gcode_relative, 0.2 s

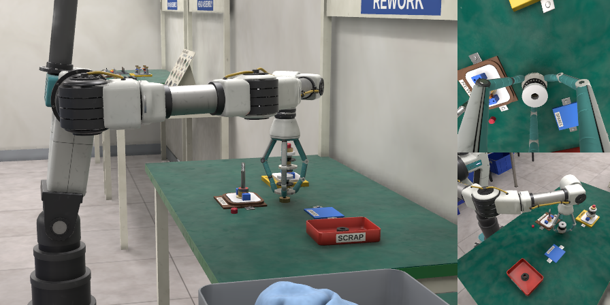R 623 160 33, 0 0 -100, 63 -77 0, 49, tips 0 -29 199, 27 16 199, -27 16 199. Camera -47 -1779 533, 25 95 -19, 97 -26 0

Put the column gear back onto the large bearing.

G91 G1 X-4.3 Y1.0 Z21.5 A0.0 B0.0 C0.0 S34.1
